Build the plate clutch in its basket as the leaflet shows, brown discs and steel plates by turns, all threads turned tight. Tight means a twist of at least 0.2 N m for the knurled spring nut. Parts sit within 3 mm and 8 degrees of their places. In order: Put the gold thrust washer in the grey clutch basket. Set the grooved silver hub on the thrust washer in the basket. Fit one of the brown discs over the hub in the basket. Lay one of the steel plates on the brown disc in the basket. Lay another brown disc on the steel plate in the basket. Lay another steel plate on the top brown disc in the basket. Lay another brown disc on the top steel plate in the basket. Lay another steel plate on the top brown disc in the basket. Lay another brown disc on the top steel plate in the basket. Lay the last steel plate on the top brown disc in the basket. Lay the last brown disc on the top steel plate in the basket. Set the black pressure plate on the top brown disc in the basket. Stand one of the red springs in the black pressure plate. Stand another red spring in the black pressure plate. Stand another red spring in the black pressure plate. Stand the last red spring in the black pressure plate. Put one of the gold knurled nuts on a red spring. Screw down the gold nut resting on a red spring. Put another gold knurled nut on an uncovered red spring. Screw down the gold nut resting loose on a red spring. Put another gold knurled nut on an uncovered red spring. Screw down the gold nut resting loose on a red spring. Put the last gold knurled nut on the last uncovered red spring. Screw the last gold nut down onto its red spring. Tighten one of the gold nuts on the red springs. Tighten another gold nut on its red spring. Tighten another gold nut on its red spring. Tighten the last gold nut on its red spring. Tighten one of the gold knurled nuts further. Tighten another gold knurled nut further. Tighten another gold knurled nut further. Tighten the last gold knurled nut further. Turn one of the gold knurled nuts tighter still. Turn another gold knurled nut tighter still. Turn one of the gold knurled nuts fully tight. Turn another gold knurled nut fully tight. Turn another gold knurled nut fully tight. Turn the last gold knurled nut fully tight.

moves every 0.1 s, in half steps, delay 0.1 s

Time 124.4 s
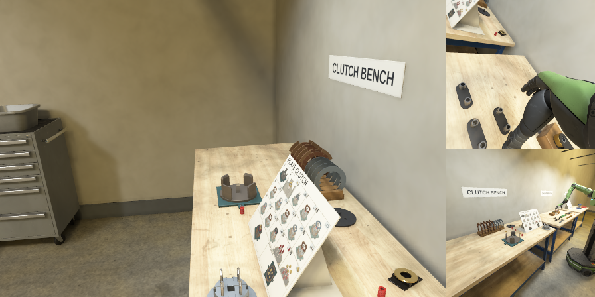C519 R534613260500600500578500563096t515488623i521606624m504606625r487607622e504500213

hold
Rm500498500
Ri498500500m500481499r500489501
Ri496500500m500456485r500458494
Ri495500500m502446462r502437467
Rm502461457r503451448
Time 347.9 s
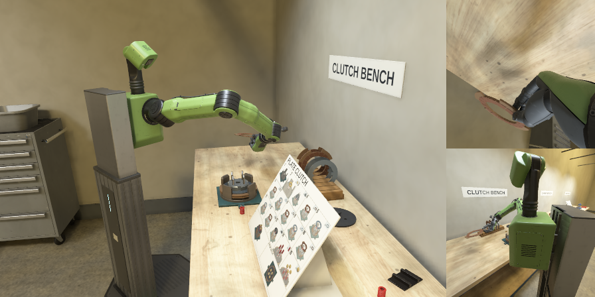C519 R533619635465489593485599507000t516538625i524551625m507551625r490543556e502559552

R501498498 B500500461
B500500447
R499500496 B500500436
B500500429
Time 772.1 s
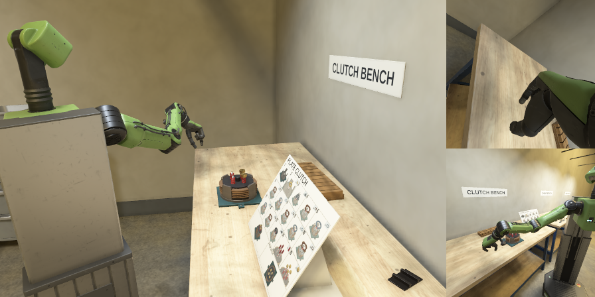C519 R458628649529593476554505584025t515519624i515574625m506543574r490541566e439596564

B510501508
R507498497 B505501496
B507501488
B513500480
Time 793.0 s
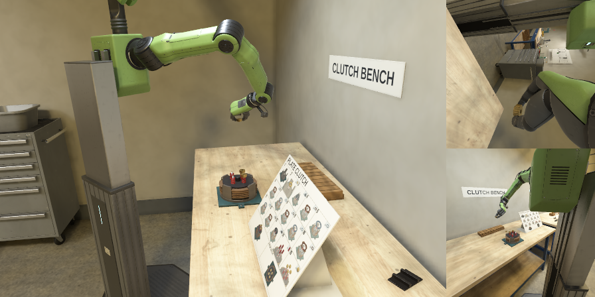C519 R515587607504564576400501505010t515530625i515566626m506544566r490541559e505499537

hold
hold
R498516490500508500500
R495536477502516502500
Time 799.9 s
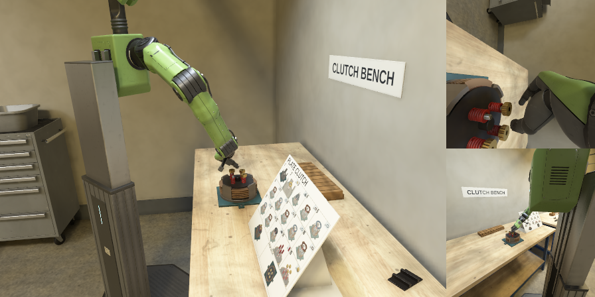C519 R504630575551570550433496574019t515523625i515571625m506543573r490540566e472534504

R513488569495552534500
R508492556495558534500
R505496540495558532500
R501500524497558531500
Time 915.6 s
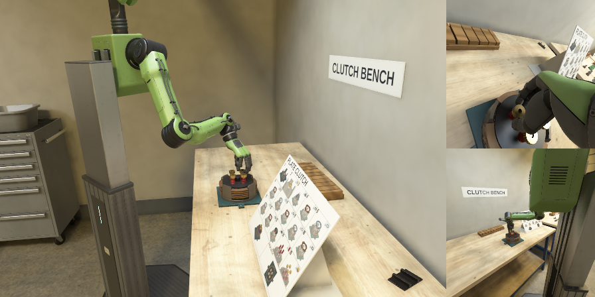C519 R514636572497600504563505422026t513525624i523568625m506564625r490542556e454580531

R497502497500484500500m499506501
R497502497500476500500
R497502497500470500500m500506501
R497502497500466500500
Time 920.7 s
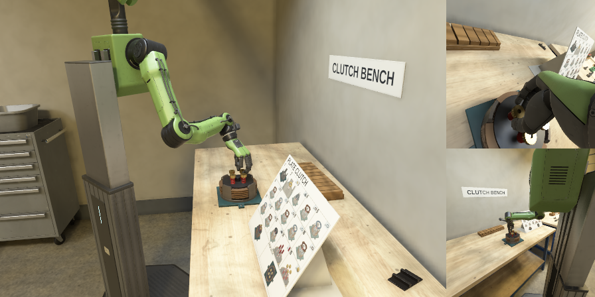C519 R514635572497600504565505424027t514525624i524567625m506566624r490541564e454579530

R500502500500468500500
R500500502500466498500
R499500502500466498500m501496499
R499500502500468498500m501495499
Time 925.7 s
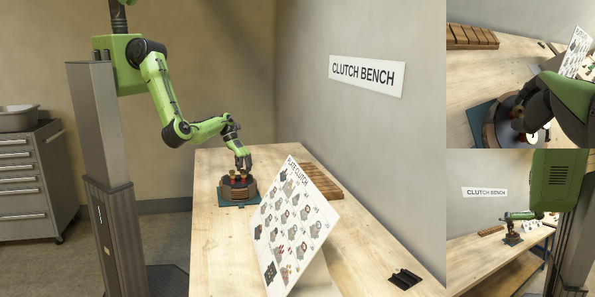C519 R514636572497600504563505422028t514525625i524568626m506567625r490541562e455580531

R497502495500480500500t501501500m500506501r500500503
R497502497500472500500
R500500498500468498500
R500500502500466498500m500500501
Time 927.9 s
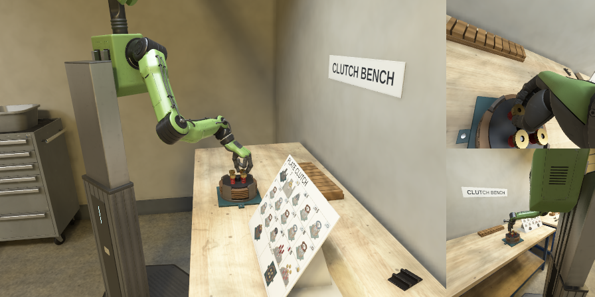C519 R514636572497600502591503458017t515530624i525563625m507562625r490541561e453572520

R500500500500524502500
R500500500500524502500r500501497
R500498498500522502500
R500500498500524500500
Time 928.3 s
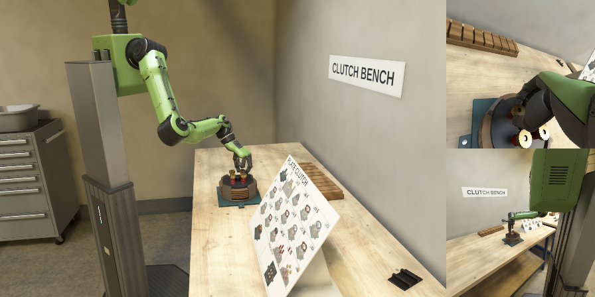C519 R514636572496600503583504444017t514530624i525563625m507562625r490541558e453575523

R500500500500524500500t505527490r500501499
R500500500500524500500t506530488i496485495m499488495
R500500500500524500500t506534486i496483494m499486494r500501499
R500500500500522500500t505527490i497486496m499490496
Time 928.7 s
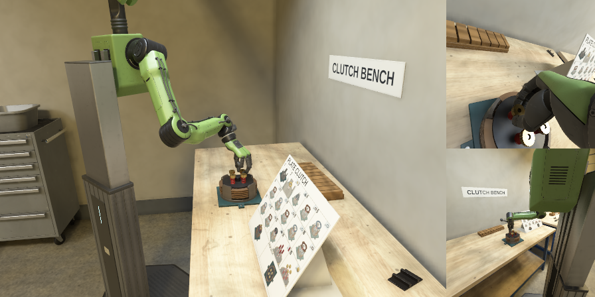C519 R514636572496600504572505431017t515530624i525563625m507562624r490542556e454578527

R500500500500518500500
R500500500500512500500t505529488i497485494m499489495
Rt506532486i497483493m499487494
Rt507536484i497482493m499485493
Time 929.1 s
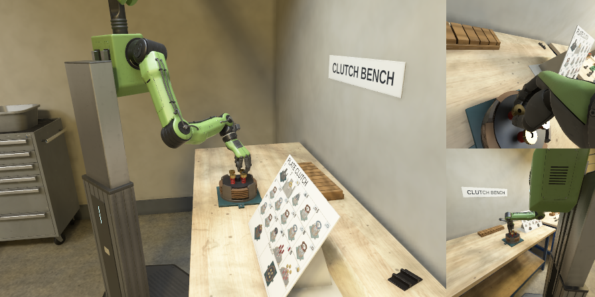C519 R514636572497600504563505423017t514530624i524562626m507562625r490543556e454580530

Rt507537483i497482493
Rt507536484
Rt503518494i498492497m499493497
Rt500499500i499500500m499500500
Rt500498500i500502500m500502500
Rt500498500i500503500m500503500
Rt500497500i500504500m500505500
Rm500505500
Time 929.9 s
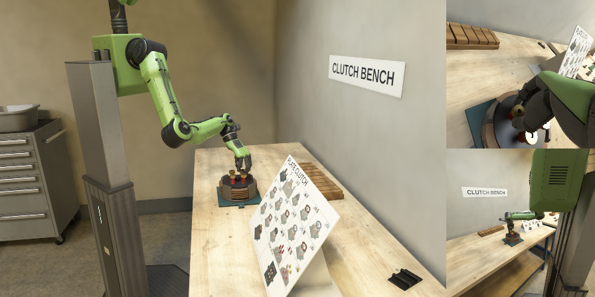C519 R514636572497600504563505422021t514527625i525564625m507562624r490543556e454580531

Rm500506501
Rm500505501
R500500498500496500500m500505501
R500500498500488500500m500505501
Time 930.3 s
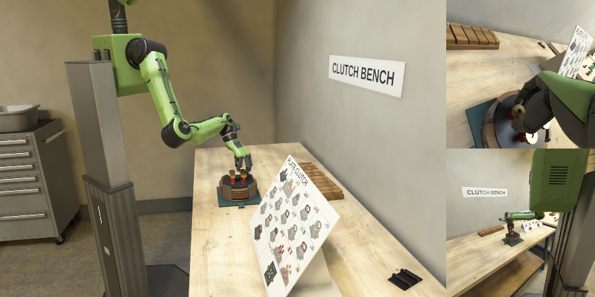C519 R514636572497600504563505422027t514525625i525567626m507566624r490543556e454580531

R498500499500478500500
R498500499500472500500
R500500500500468498500m500499500r500499502
R500500502500466498500t501500500m499497500r500499505
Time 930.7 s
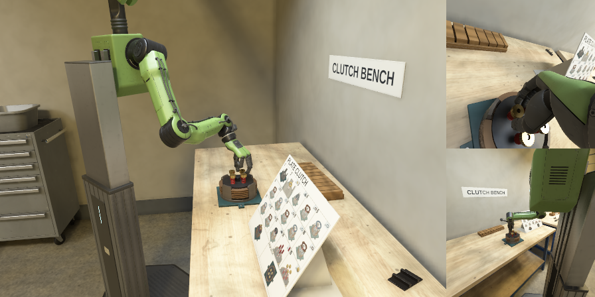C519 R514636571496600503575505434029t514525625i525567626m507570625r490543556e454578527

R499500502500466498500t501501500i499500500r500499505
R498500500500468498500r500499506
R498500500500474498500r500499505
R498500500500482498500r500499504
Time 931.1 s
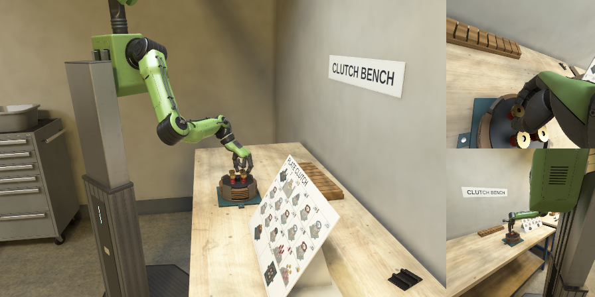C519 R514636572497600502588504453027t514526625i524567626m506567625r490541563e453574521

R499500502500490500500
hold
hold
R500500500500500500500t501502500i500498500
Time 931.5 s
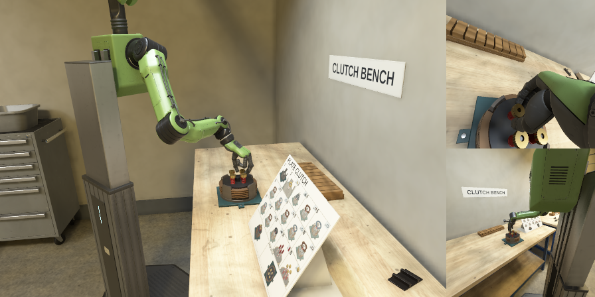C519 R514636572497600502591503459027t514526625i524567626m506567625r490540566e453572519

Rt501506500i500494500m500495500
Rt500506500
Rt500506500i500499500m500495500
Rt500503499i499497499m500499500
Rt502517494i498490497m500494497r500500499
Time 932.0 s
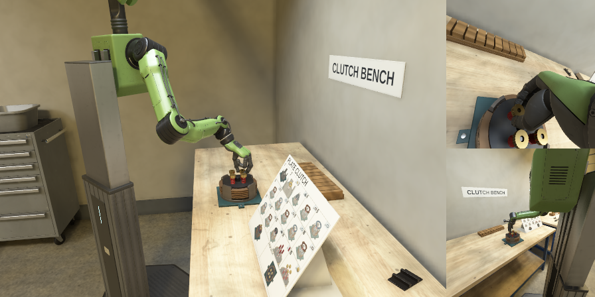C519 R514636572497600502591503459020t515529625i524565626m506564626r490540566e453572519

Rt503529488i498483494m500488494r500500497
Rt503526490i498484495
Rr500500497
R500498500500504500500m499490496r500500497
R500498500500512500500
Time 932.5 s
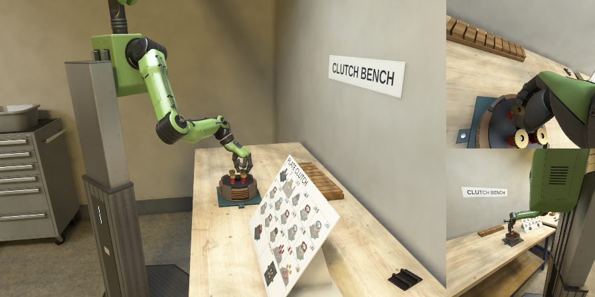C519 R514636572497600502591503459017t515531624i525564626m507562624r490540562e453572519

R500500502500520502500t503526490r500500497
R500500502500522502500t504529488i497483494m500490496
R500500500500524502500t506533486i496481493m500489495r500501497
R500500500500524502500t506526490i497485495m500492496
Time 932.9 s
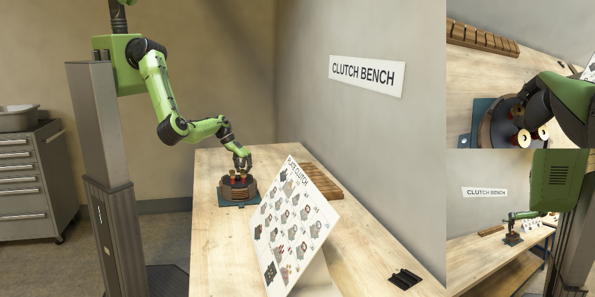C519 R514636572497600502584504447016t513531624i525563626m506561624r490541559e453574522

R500500500500524502500t507528489i496485495m500491496r500501498
R500500500500524502500t507531487i496483494m499489495r500501499
R500500500500524500500t508534484i496481492m499487494
R500500500500524500500t508536483i497480492r499501499
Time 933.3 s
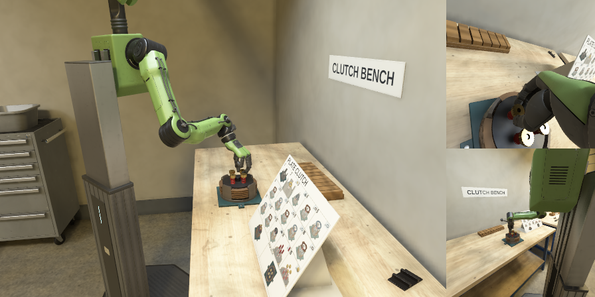C519 R514636572496600503574505433016t513531624i524563626m506561624r490542556e453577526

R500500500500522500500
R500500500500518500500t510536483
R500500500500512500500
hold
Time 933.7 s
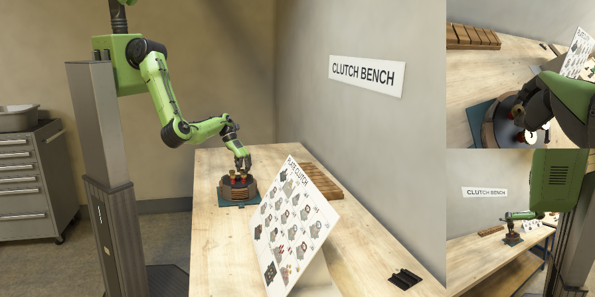C519 R514636572497600504564505423015t511531624i525562625m506561624r489543556e454579530

hold
R500500500500502500500t509527490i496487495m499490496
Rt503508498i499496499m500497499
Rt500499500i500501500m500501500
Rt500498500i501502500m500502500
Rt501498500i500504500m500504500
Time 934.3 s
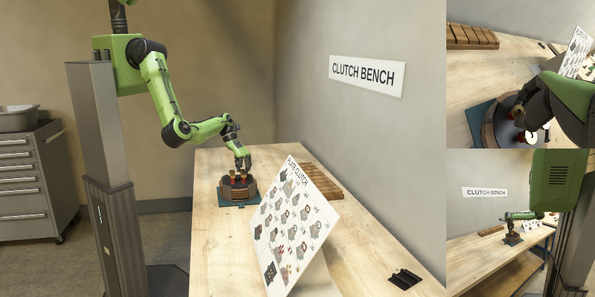C519 R514636572497600504563505422018t510529624i525562625m506561624r489543556e454580530

Rt501496500i500505500m500505500r500500501
Rt503496500i499503500m500508501r500498505
Rt504498500m500509501r501497506
R498500499t503501500m499509502r501498507
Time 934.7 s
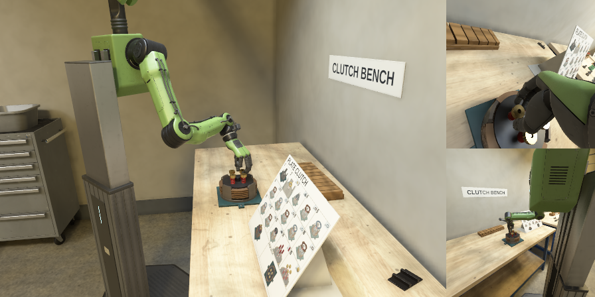C519 R514636572497600504563505422026t511525624i525567625m507564624r489542557e454580531

R498488499498500500500t502502500i499500500m499508502r500500505
R498478499498500499500r500500504
R500474498498500499500
R498478500498500499500m500499500
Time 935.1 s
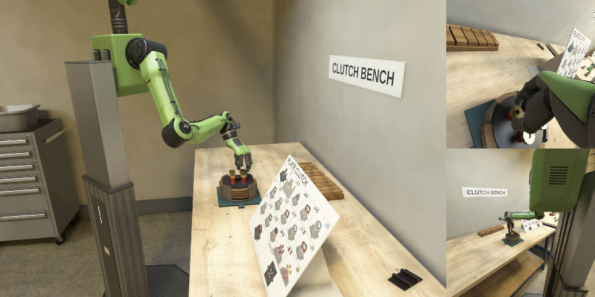C519 R514633572497600503563504422029t514526624i524567625m506573626r490540565e455579530

Rm500495499
R500496500m500494499
hold
R500500500
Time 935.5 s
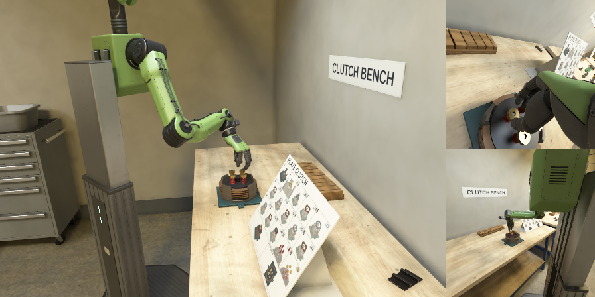C519 R514630572498600502563503422027t514526624i524567625m506570625r490540566e456579530

hold
hold
hold
hold
R488498493500492498500
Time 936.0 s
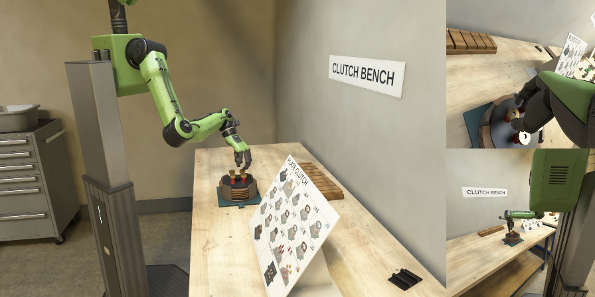C519 R514630572498600502563503422027t514526624i524567625m506568625r490540566e456579530

R477498481500484498500
R468498471497474497500
R465498466497468497500
R467500465498468499500
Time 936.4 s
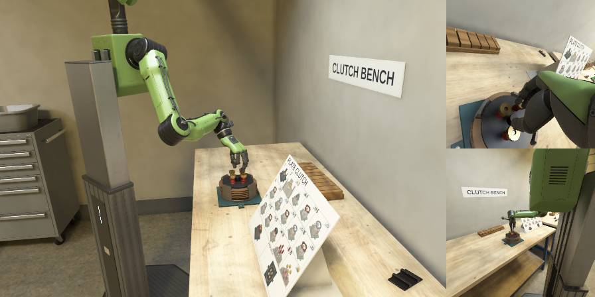C519 R509630567499600501573501432027t514526624i524567625m506568625r490540566e453574523

R474502469500470498500
R482502478500476500500
R486502485500482500500
R492502492
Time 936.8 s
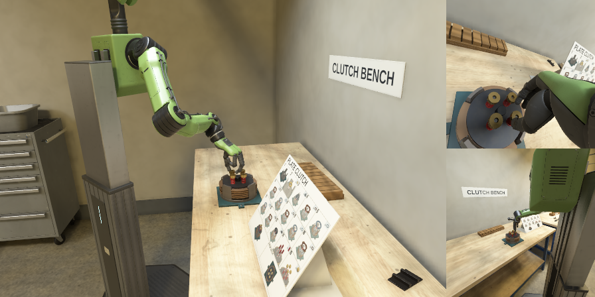C519 R504630561500600500585500447027t514526624i524567625m506568625r490540566e453562510

hold
R500502500500500500500
hold
hold
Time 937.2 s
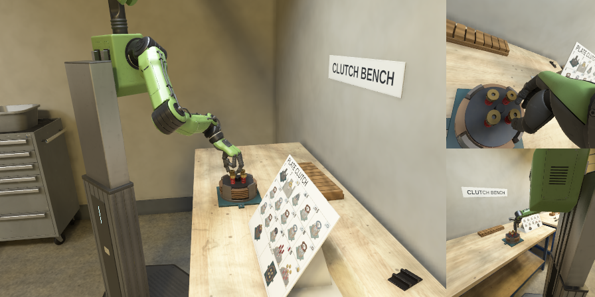C519 R504630561500600500586500450027t514526624i524567625m506568625r490540566e453560508

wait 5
R497510497500500502500
R497522495501500504500
R497526497501500504500
R498522500501500504500
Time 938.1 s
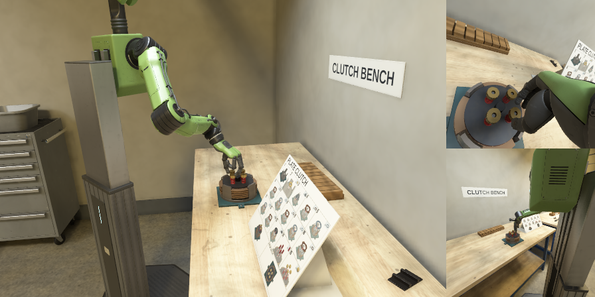C519 R503633560499600501586501449027t514526624i524567625m506568625r490540566e452561508

R498514500
hold
R500500500
Rt501504500i500496500m501496500
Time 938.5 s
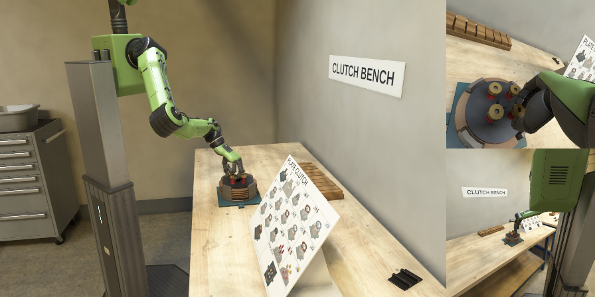C519 R503636560497600501586503449027t514526624i524567625m506568625r490540566e450563509

Rt501505500i500495500m501490500
Rt500505500i500495500m500495500
Rt500501500i500498500m499500500
Rt501515496i499493498m499495497r500500499
Rt503528489i498486495m499488494r500500497
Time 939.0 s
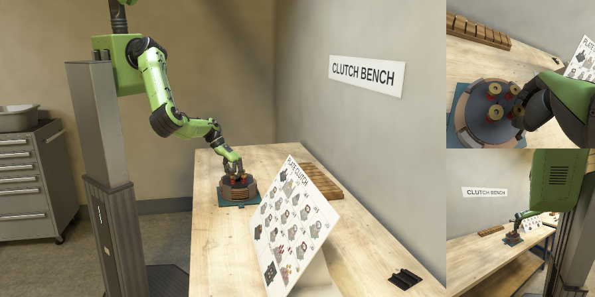C519 R503636560497600501586503449021t515528625i524565626m506564626r490540566e450563509

hold
R500500500500508500500i497485495r500500497
R500500500500516500500t504526490i497484495m500490496r500500497
R500500502500520498500t504530487i497482493m500489495
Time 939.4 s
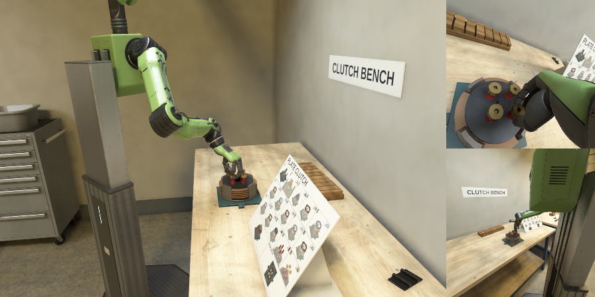C519 R503636560497600501585503448016t514531624i524564626m505561624r490540563e450563510

R500500500500522498500t505531486i497481493m500488495r500500497
R500500500500524498500t506533485i497481493m500487494
R500500500500524498500t507534484i496480492m500486494r500501497
R500500500498524499500m500487494
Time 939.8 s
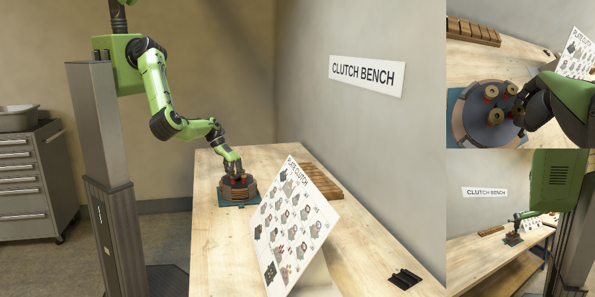C519 R503636560498600502576502435015t513532624i524563625m505560624r490540559e449567513

R502500500498524500500
R502500500498524499500t507535484r500501499
R500500500500524498500
R502500500500520498500
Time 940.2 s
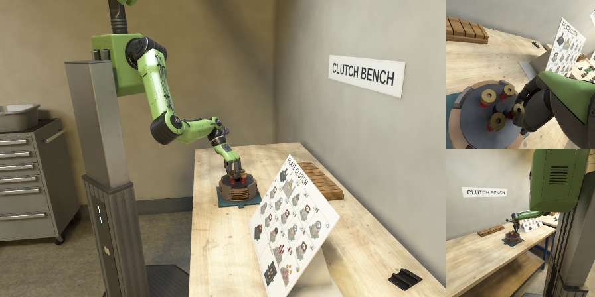C519 R503636560499600501564501423015t513531624i523564625m505560624r490541557e449572517

R502500500498516500500r500501499
R502500500498510500500
R502500500
hold
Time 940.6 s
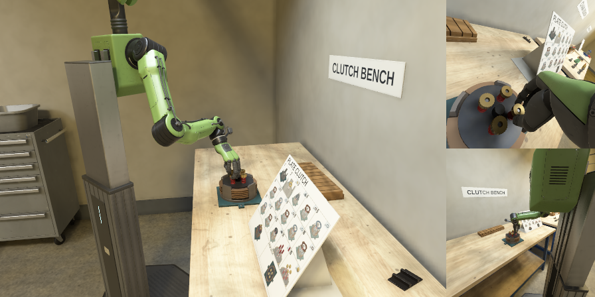C519 R503636560500600500554500416015t513531624i523564625m505560624r490543556e449574521

hold
Rt503519494i499489497m500494498
Rt500501500i500499500m500499500
Rt500499500i500501500m500501500
Rt500498500i499503500m500503500
Rt500497500i499504500m500504500
R500500500i500504500m500504500
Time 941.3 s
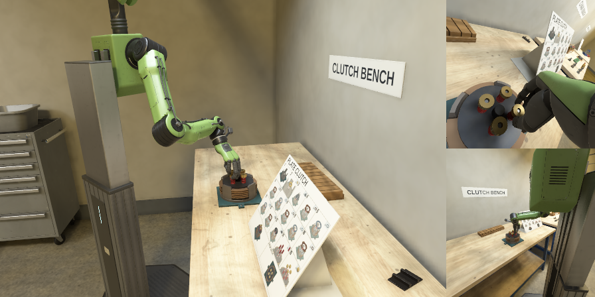C519 R503636560500600500554500416021t513528624i523566626m505562624r490543556e449574521

Rt501498500i500501500m500502500
Rt501498500i501499500r500499503
R500500500500496500500t501499500m501501501r500498506
R502500500500488500500t501500500m501502501r500497506
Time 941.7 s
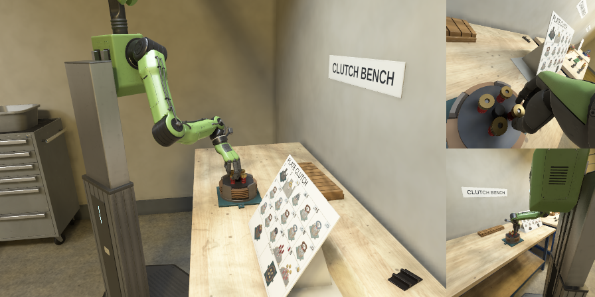C519 R503636560500600500554500416026t514526624i523568626m505565625r490542556e449574521

R502500500502480500500r500499506
R502500500502472501500m501501500r500500504
R500500500502468501500
R500498500500466502500r500500502
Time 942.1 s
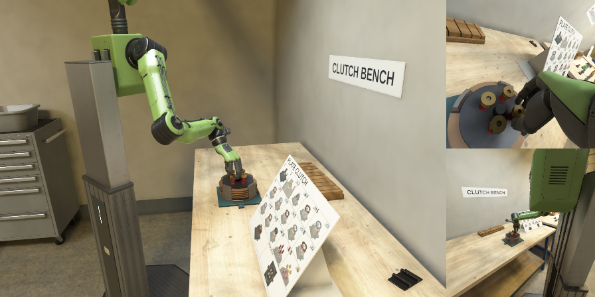C519 R504636560499600501565501424027t514526624i523568626m506567625r490540564e449571517

R498498500500468502500r500500501
R500500500500468502500
R500500500502472500500
R500500502502480500500
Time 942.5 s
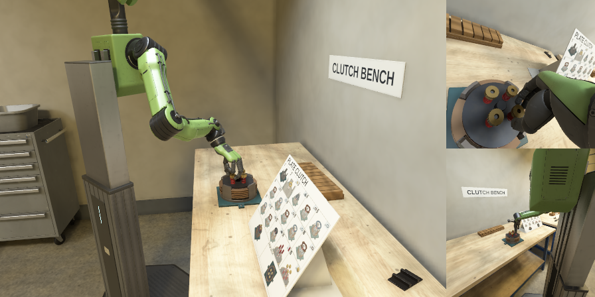C519 R504636560498600501581502441027t515526625i523568626m506567625r490540566e450565512

R499500502500488500500
hold
R498500500500500500500
hold
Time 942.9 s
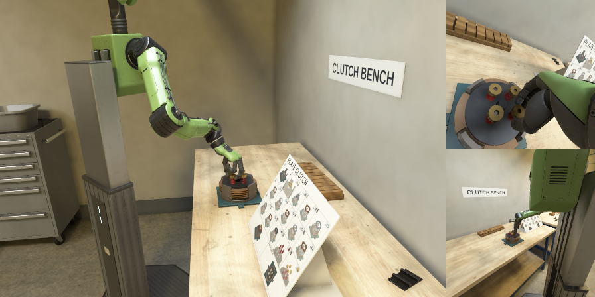C519 R504636560497600501587503450027t515526625i523568626m506567625r490540566e451563509

Rt500506500i500494500m500495500
hold
Rt500506500i500493500m500495500
Rt500502499i500497499m500499499
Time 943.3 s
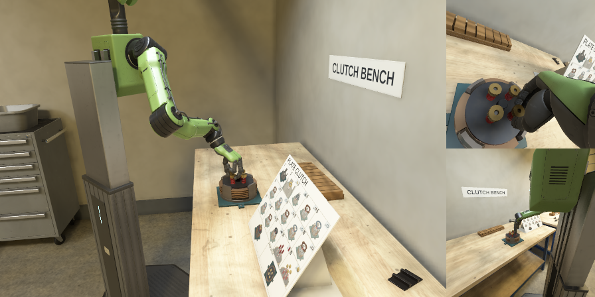C519 R503636560497600501586503449021t515528625i524564626m506564626r490540566e450563509

Rt502515495i499491497m500493497r500500499
Rt503529489i498485494m499487494r500500497
Rt505537483i497480492m499483492
Rm499485493r500500497
R500500502500504500500r500500497
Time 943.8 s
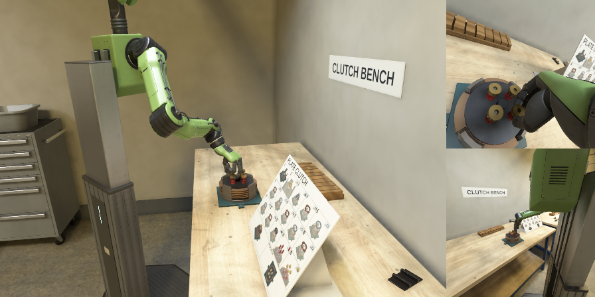C519 R503636560497600501586503449016t514530624i525562626m506560624r490540563e450563509

R502500501500512500500
R502500501500518500500i495480492r500500497
R502500501500522498500
R502500501500524498500r500501497
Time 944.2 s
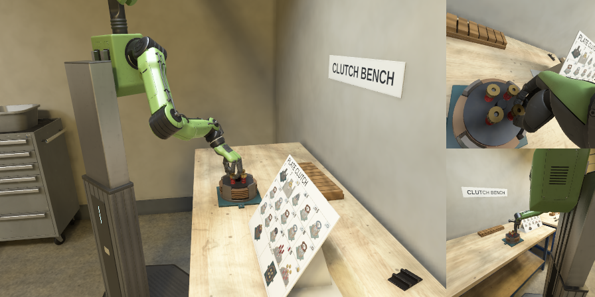C519 R503636560498600501581503442016t513531624i524562626m506560624r490540559e450565511

R502500501500524498500
R502500500500524498500
R502500500498524499500t508536484r500501499
R502500501498524500500
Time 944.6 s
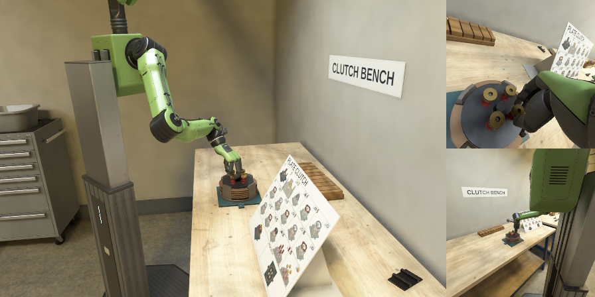C519 R503636560499600502570502429016t512530624i523562626m506560624r490541557e449569515

R502500501498524499500
R502500500500522498500t509536484r500501499
R502500500500520498500
R502500501498514499500
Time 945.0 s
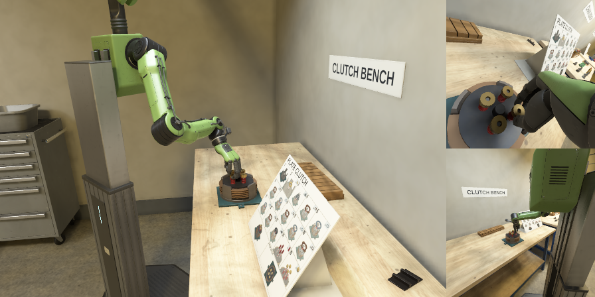C519 R503636560500600501558501419016t513530624i523562626m506560624r490543556e449573519

R502500501498508500500
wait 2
Rt507528489i498484494m500490495
Rt502510498i499495499m500496499
Rt500499500i500501500m500501500
Rt500498500i499502500m500502500
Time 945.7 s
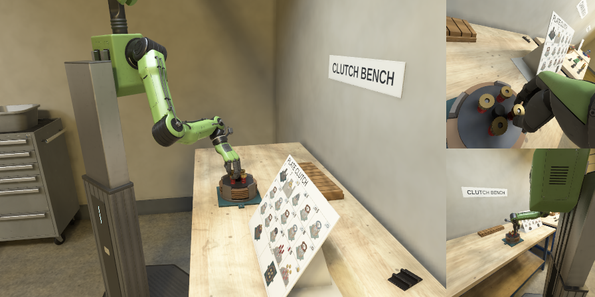C519 R503636560500600500554500416017t513530624i524563626m506561625r490543556e449574521

R502500500t500497500i499503500m500503500
Rt500497500i500504500m500504500
Rt502497500m500505500r500498504
Rt502499500r500499505
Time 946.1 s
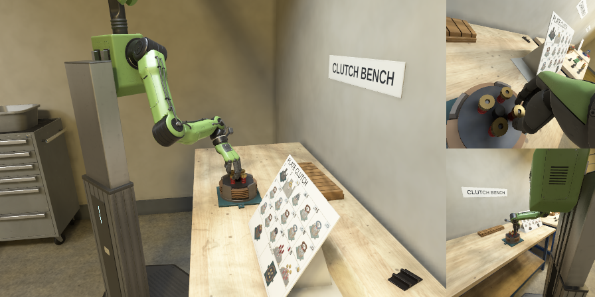C519 R504636560500600500554500416025t512526624i523566626m506564625r490543556e449574521

R500500500500498500500t502501500r500499505
R500500500500492500500r500499506
R500500500502484500500r500499505
R500498500502476501500
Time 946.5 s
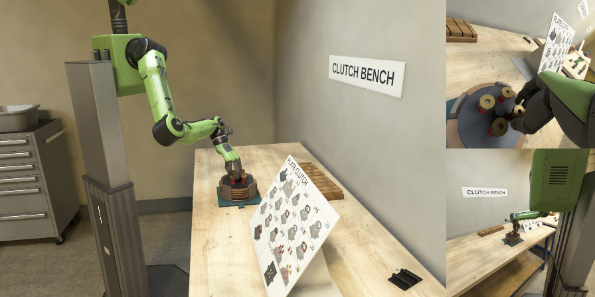C519 R504636560500600500556500417028t515525624i524568626m506568625r490541562e449574520

R500498500502470501500r500500502
R500500500500468502500
R500500500500466502500
R500500500502468501500
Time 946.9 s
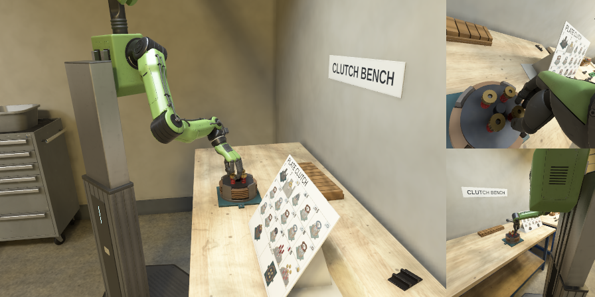C519 R504636560499600501571502430028t515525624i524568626m506568625r490540566e449569515

R498500500502470501500
R498500500500476500500
R498500500500484500500
R500500502500492500500
